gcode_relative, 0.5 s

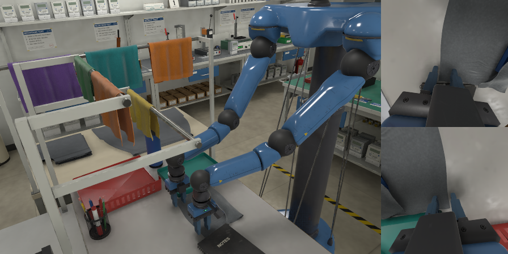R 619 -145 17, 0 0 -100, 100 -5 0, 31. L 626 35 18, 0 0 -100, -100 6 0, 33. Base. Camera 1057 674 834, -48 -76 -45, -83 56 -5

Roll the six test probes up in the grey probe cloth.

T1 G91 G1 X0.7 Y-0.1 Z-2.0
T2 G91 G1 X0.3 Y0.0 Z-1.3 A0.0 B0.0 C0.0 S30.1
